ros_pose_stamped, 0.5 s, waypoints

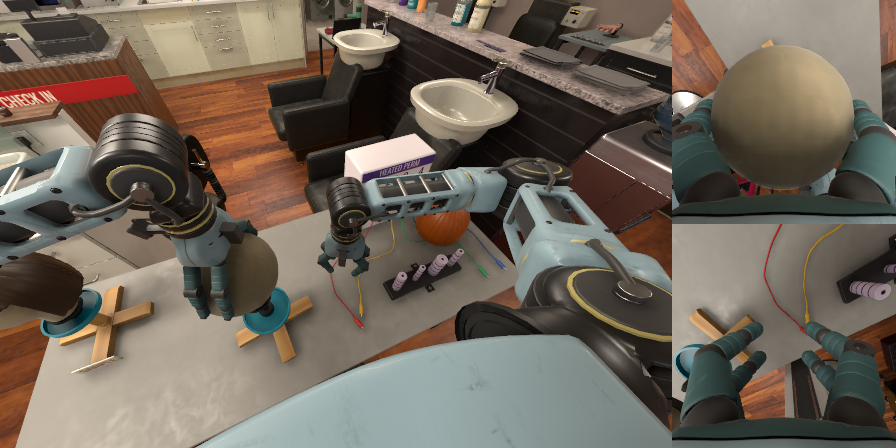R 346 -143 208, 0 0 -100, -52 -85 0, 42, tips 19 -29 131, 19 29 131, -19 29 131, -19 -29 131. L 347 70 355, 1 1 -100, 91 -41 0, 112, tips 19 73 126, 19 -75 126, -19 -76 125, -19 73 126. Base. Camera 122 -30 709, 55 -23 -80, -38 -92 0
right_pose: {position: {x: 0.3464, y: -0.1432, z: 0.2084}, orientation: {x: -0.963, y: 0.269, z: 0.000, w: 0.002}}
right_gripper: {position: 0.0421}
right_thumb: {thumb_x: 0.0186, thumb_y: -0.0291, thumb_z: 0.1309}
right_index: {index_x: 0.0186, index_y: 0.0292, index_z: 0.1313}
right_middle: {middle_x: -0.0186, middle_y: 0.0288, middle_z: 0.1310}
right_ring: {ring_x: -0.0186, ring_y: -0.0290, ring_z: 0.1309}
left_pose: {position: {x: 0.3471, y: 0.0702, z: 0.3553}, orientation: {x: -0.840, y: -0.543, z: -0.005, w: 0.003}}
left_gripper: {position: 0.1117}
left_thumb: {thumb_x: 0.0189, thumb_y: 0.0729, thumb_z: 0.1265}
left_index: {index_x: 0.0186, index_y: -0.0746, index_z: 0.1255}
left_middle: {middle_x: -0.0186, middle_y: -0.0757, middle_z: 0.1251}
left_ring: {ring_x: -0.0186, ring_y: 0.0729, ring_z: 0.1263}
base: {forward: 0.0000, left: 0.0000, turn_left: 0.000}

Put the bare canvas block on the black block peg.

right_pose: {position: {x: 0.3466, y: -0.1423, z: 0.2084}, orientation: {x: -0.963, y: 0.269, z: 0.000, w: 0.001}}
right_gripper: {position: 0.0422}
right_thumb: {thumb_x: 0.0186, thumb_y: -0.0294, thumb_z: 0.1309}
right_index: {index_x: 0.0186, index_y: 0.0293, index_z: 0.1312}
right_middle: {middle_x: -0.0186, middle_y: 0.0294, middle_z: 0.1310}
right_ring: {ring_x: -0.0186, ring_y: -0.0291, ring_z: 0.1308}
left_pose: {position: {x: 0.3435, y: 0.0671, z: 0.3354}, orientation: {x: -0.843, y: -0.537, z: -0.003, w: 0.000}}
left_thumb: {thumb_x: 0.0185, thumb_y: 0.0515, thumb_z: 0.1332}
left_index: {index_x: 0.0186, index_y: -0.0446, index_z: 0.1345}
left_middle: {middle_x: -0.0186, middle_y: -0.0397, middle_z: 0.1351}
left_ring: {ring_x: -0.0186, ring_y: 0.0429, ring_z: 0.1343}
